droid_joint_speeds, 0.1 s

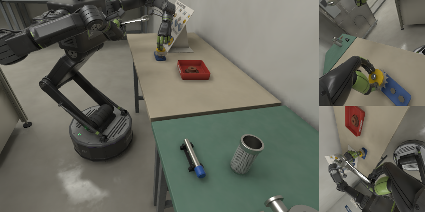R joints 85 77 -67 120 -34 63 -73, 342 -131 1103, -24 96 15, 27 21 -94, 1, tips 16 38 125, 25 54 126, 7 54 125, -10 43 55, -22 42 50. L joints 105 50 -102 101 122 -58 -40, 457 133 930, -1 1 -100, -13 99 1, 33, tips 15 -22 124, 24 -70 125, 6 -70 125, -10 -40 63, -22 -40 57. Torso joints 326. Base. Camera 793 -919 1325, -23 75 -61, 94 33 4

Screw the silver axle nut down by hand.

[0.03, -0.02, 0.01, -0.02, 0.00, 0.02, 0.03, 1.00, 0.000, 0.000, 0.000, 0.000, 0.000, 0.000, 0.000, 0.000, 0.000, 0.000, 0.000, 0.000, 0.000, 0.000, 0.000, 0.59, 0.09, -0.62, 0.61, -1.12, 0.63, 2.30, 0.68, 0.000, 0.000, 0.000, 0.000, 0.000, 0.000, 0.010, 0.002, -0.001, 0.000, 0.000, 0.013, 0.000, 0.000, 0.000, -0.013, 0.000, 0.000, 0.00]
